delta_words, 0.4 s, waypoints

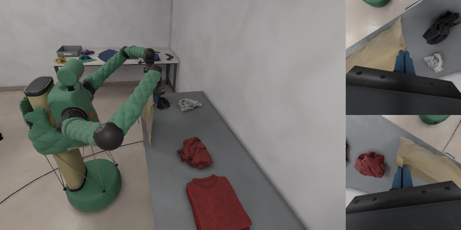R -80 616 1000, 0 100 1, -79 -1 61, 2. L -155 616 1348, 0 100 0, 46 0 89, 2. Base. Camera 1814, 3 58 81, 100 -5 0

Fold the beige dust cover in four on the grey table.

R right 49 down 64 away 11 tipaway 0 open 1 L right 49 down 64 away 11 tipaway 0 close 1 B500500500
